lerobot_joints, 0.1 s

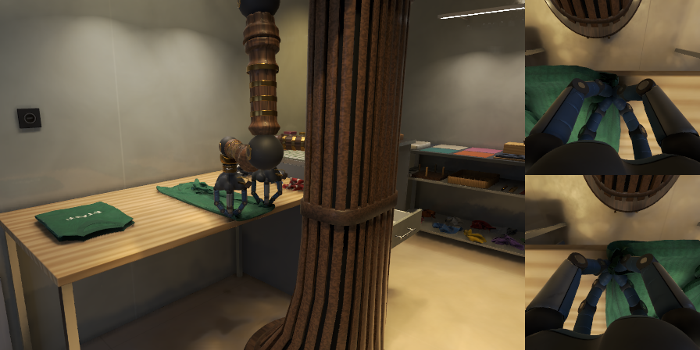R joints -16 -17 -6 107 -2 -90 -23, 378 -104 819, 0 0 -100, 70 71 0, 9, tips 0 -14 174, 14 0 173, 1 14 173, -12 0 173. L joints -31 -17 6 107 2 -90 -19, 375 113 820, 0 0 -100, -71 70 0, 5, tips 0 11 173, 13 1 172, -1 -13 173, -9 2 171. Torso joints 605. Base. Camera -747 1070 1319, 68 -70 -22, -71 -70 0
{"right_j1.pos": -16.4, "right_j2.pos": -16.6, "right_j3.pos": -6.2, "right_j4.pos": 106.8, "right_j5.pos": -2.1, "right_j6.pos": -90.0, "right_j7.pos": -22.8, "right_grip.pos": 4, "right_thumb_x.pos": 0.0, "right_thumb_y.pos": -14.1, "right_thumb_z.pos": 173.9, "right_index_x.pos": 13.7, "right_index_y.pos": 0.3, "right_index_z.pos": 172.8, "right_middle_x.pos": 0.8, "right_middle_y.pos": 14.2, "right_middle_z.pos": 173.0, "right_ring_x.pos": -11.8, "right_ring_y.pos": -0.5, "right_ring_z.pos": 172.9, "left_j1.pos": -31.4, "left_j2.pos": -17.1, "left_j3.pos": 5.7, "left_j4.pos": 107.3, "left_j5.pos": 1.7, "left_j6.pos": -90.3, "left_j7.pos": -18.6, "left_grip.pos": 2, "left_thumb_x.pos": 0.0, "left_thumb_y.pos": 11.1, "left_thumb_z.pos": 172.8, "left_index_x.pos": 13.1, "left_index_y.pos": 0.7, "left_index_z.pos": 172.3, "left_middle_x.pos": -0.7, "left_middle_y.pos": -13.0, "left_middle_z.pos": 173.0, "left_ring_x.pos": -9.3, "left_ring_y.pos": 2.0, "left_ring_z.pos": 171.0, "t1.pos": 604.8, "forward.pos": 0.0, "left.pos": 0.0, "turn_left.pos": 0.0}

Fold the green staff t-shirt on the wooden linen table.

{"right_j1.pos": -16.5, "right_j2.pos": -16.9, "right_j3.pos": -6.4, "right_j4.pos": 107.5, "right_j5.pos": -2.1, "right_j6.pos": -90.5, "right_j7.pos": -22.7, "right_grip.pos": 0, "right_thumb_x.pos": 0.0, "right_thumb_y.pos": 6.4, "right_thumb_z.pos": 159.3, "right_index_x.pos": -16.0, "right_index_y.pos": 0.0, "right_index_z.pos": 149.8, "right_middle_x.pos": -0.3, "right_middle_y.pos": -16.1, "right_middle_z.pos": 149.4, "right_ring_x.pos": 18.5, "right_ring_y.pos": 0.3, "right_ring_z.pos": 149.3, "left_j1.pos": -31.4, "left_j2.pos": -17.5, "left_j3.pos": 5.6, "left_j4.pos": 108.0, "left_j5.pos": 1.7, "left_j6.pos": -90.7, "left_j7.pos": -18.5, "left_grip.pos": 0, "left_thumb_x.pos": 0.0, "left_thumb_y.pos": -7.9, "left_thumb_z.pos": 158.8, "left_index_x.pos": -16.6, "left_index_y.pos": -0.4, "left_index_z.pos": 149.4, "left_middle_x.pos": -0.2, "left_middle_y.pos": 17.9, "left_middle_z.pos": 148.9, "left_ring_x.pos": 17.1, "left_ring_y.pos": 0.4, "left_ring_z.pos": 149.7, "t1.pos": 604.7, "forward.pos": -0.1, "left.pos": -0.1, "turn_left.pos": 0.0}
